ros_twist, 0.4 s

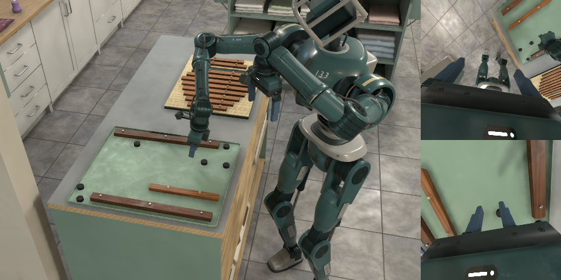R 484 -193 78, 15 -14 -98, -68 -73 0, 35. L 398 123 447, 0 0 -100, 0 -100 0, 110. Base. Camera 1110 1102 1297, -37 -68 -63, -87 49 -1

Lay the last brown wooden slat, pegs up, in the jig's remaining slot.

right_twist: {linear: {x: 0.155, y: 0.185, z: -0.001}, angular: {x: 0.00, y: 0.00, z: 0.00}}
right_gripper: {position: 0.035}
left_twist: {linear: {x: 0.000, y: 0.000, z: 0.000}, angular: {x: 0.00, y: 0.00, z: 0.00}}
left_gripper: {position: 0.110}
cmd_vel: {linear: {x: 0.000, y: 0.000}, angular: {z: 0.000}}
